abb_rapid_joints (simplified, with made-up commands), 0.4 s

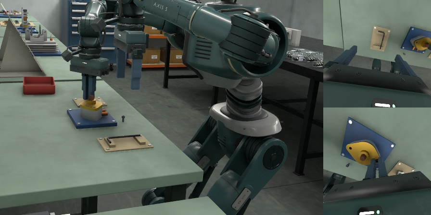R joints 101 21 -103 95 -80 81 -149, 452 -47 64, 0 0 -100, 66 -75 0, 9. L joints 104 51 -84 109 104 -103 60, 416 215 180, 0 0 -100, 0 -100 0, 110. Torso joints 339. Base. Camera 735 1183 417, -38 -88 -29, -92 38 7
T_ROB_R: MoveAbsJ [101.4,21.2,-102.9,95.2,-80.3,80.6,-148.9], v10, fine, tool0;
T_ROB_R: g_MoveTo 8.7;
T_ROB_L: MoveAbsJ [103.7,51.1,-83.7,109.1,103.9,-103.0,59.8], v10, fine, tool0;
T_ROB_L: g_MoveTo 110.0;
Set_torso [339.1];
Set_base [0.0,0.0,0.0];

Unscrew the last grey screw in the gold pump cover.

T_ROB_R: MoveAbsJ [102.6,20.6,-104.7,95.1,-79.1,79.2,-132.3], v20, fine, tool0;
T_ROB_R: g_MoveTo 23.7;
Set_base [-0.1,-0.1,0.0];
